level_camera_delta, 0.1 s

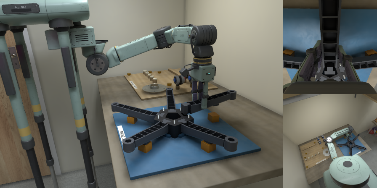R 209 318 732, 1 100 -1, 24 -1 -97, 35. Base. Camera 419, -2 35 94, 100 6 0

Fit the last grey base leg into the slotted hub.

R500508500500500500465 B500500500
